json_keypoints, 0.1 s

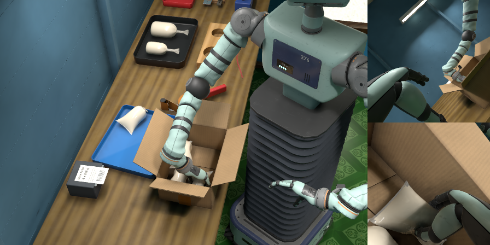R 457 -127 53, 3 -8 -100, -45 89 -8, 33, tips 13 18 104, 18 64 105, 4 65 105. L 437 222 294, 18 -59 -79, -23 75 -62, 81, tips 13 10 103, 18 -89 104, 3 -89 105. Base. Camera 1247 634 1585, -47 -49 -73, -67 74 -5
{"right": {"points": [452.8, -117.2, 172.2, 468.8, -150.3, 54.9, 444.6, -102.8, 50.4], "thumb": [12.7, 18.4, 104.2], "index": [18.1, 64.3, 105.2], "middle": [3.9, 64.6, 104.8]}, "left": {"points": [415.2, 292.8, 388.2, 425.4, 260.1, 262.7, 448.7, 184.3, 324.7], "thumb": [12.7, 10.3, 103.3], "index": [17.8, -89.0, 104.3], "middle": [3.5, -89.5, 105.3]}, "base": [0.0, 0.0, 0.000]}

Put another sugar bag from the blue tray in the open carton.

{"right": {"points": [452.3, -116.8, 160.7, 466.9, -145.9, 43.1, 447.0, -106.8, 39.2], "thumb": [12.7, 22.5, 104.2], "index": [17.1, 61.3, 105.2], "middle": [3.9, 65.6, 104.8]}, "left": {"points": [415.5, 293.0, 388.1, 425.7, 260.2, 262.6, 449.0, 184.5, 324.5]}}
